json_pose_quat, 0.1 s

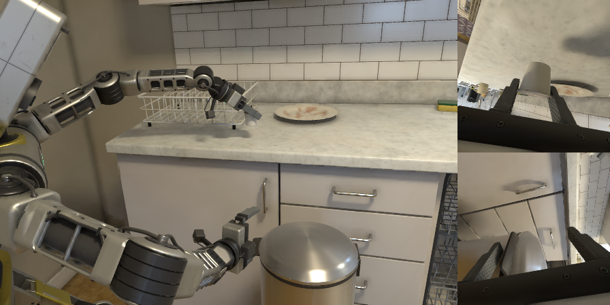R 549 -194 786, 85 50 -17, 15 9 99, 110. L 750 103 1006, 76 -16 -63, 21 98 -1, 48. Camera 129 -885 1322, 43 83 -36, 87 -48 -5
{"right": {"position": [0.549, -0.194, 0.786], "rotation": [0.320, 0.379, 0.665, 0.559], "gripper": 0.110}, "left": {"position": [0.750, 0.103, 1.006], "rotation": [0.426, 0.092, 0.899, -0.047], "gripper": 0.048}}

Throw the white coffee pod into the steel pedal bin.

{"right": {"position": [0.549, -0.195, 0.792], "rotation": [0.312, 0.385, 0.665, 0.559]}, "left": {"position": [0.747, 0.095, 1.005], "rotation": [0.430, 0.098, 0.896, -0.055], "gripper": 0.043}}
